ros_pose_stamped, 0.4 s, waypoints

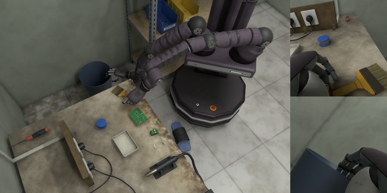R 157 -800 262, 11 -75 -65, 5 -65 76, 56, tips 15 6 140, 21 78 140, 4 77 140, -12 78 135, -27 81 121. L 541 -499 669, -19 -40 -90, -90 43 0, 21, tips 15 -16 122, 16 -68 123, 7 -35 79, -9 -32 70, -22 -32 62. Camera 1314 -189 1965, -52 -14 -84, -26 97 0
right_pose: {position: {x: 0.1568, y: -0.8003, z: 0.2616}, orientation: {x: 0.908, y: 0.044, z: 0.038, w: 0.415}}
right_gripper: {position: 0.0560}
right_thumb: {thumb_x: 0.0154, thumb_y: 0.0064, thumb_z: 0.1397}
right_index: {index_x: 0.0212, index_y: 0.0777, index_z: 0.1404}
right_middle: {middle_x: 0.0035, middle_y: 0.0772, middle_z: 0.1404}
right_ring: {ring_x: -0.0124, ring_y: 0.0782, ring_z: 0.1355}
right_little: {little_x: -0.0274, little_y: 0.0813, little_z: 0.1206}
left_pose: {position: {x: 0.5410, y: -0.4987, z: 0.6695}, orientation: {x: 0.520, y: -0.824, z: 0.122, w: 0.192}}
left_gripper: {position: 0.0205}
left_thumb: {thumb_x: 0.0154, thumb_y: -0.0160, thumb_z: 0.1216}
left_index: {index_x: 0.0156, index_y: -0.0677, index_z: 0.1229}
left_middle: {middle_x: 0.0069, middle_y: -0.0353, middle_z: 0.0795}
left_ring: {ring_x: -0.0088, ring_y: -0.0323, ring_z: 0.0697}
left_little: {little_x: -0.0221, little_y: -0.0319, little_z: 0.0622}

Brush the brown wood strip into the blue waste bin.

right_pose: {position: {x: 0.1585, y: -0.7989, z: 0.3311}, orientation: {x: 0.908, y: 0.045, z: 0.037, w: 0.414}}
right_gripper: {position: 0.0562}
right_thumb: {thumb_x: 0.0154, thumb_y: 0.0066, thumb_z: 0.1397}
right_middle: {middle_x: 0.0036, middle_y: 0.0773, middle_z: 0.1403}
right_ring: {ring_x: -0.0124, ring_y: 0.0783, ring_z: 0.1354}
right_little: {little_x: -0.0275, little_y: 0.0811, little_z: 0.1206}
left_pose: {position: {x: 0.5376, y: -0.4828, z: 0.7203}, orientation: {x: 0.507, y: -0.825, z: 0.174, w: 0.180}}
left_gripper: {position: 0.0207}
left_thumb: {thumb_x: 0.0155, thumb_y: -0.0161, thumb_z: 0.1213}
left_index: {index_x: 0.0159, index_y: -0.0670, index_z: 0.1233}
left_middle: {middle_x: 0.0069, middle_y: -0.0355, middle_z: 0.0786}
left_ring: {ring_x: -0.0088, ring_y: -0.0322, ring_z: 0.0698}
left_little: {little_x: -0.0220, little_y: -0.0318, little_z: 0.0627}
